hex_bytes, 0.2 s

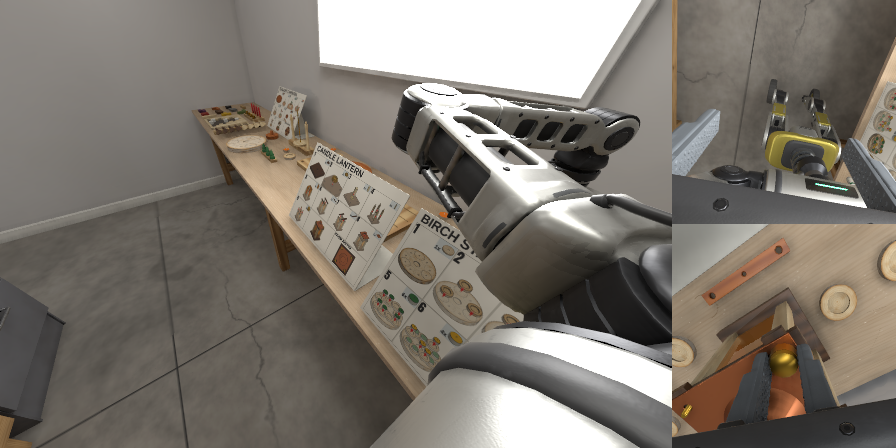R 419 324 367, 0 100 0, -27 0 96, 24. L -277 -43 45, 0 100 0, 82 0 57, 110. Base. Head -35 40. Camera 1371, 0 64 77, 100 0 0

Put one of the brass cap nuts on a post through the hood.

7FA8048008047FE80FDE8800800800800800800000800800800800800
